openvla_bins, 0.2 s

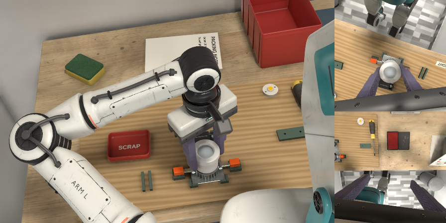R 431 -21 750, 11 63 77, 99 -2 -12, 128. L 82 93 948, 11 63 77, -84 47 -27, 58. Camera 871, -11 -63 -77

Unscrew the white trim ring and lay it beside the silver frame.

128 128 128 128 128 128 255 127 128 128 120 75 65 96
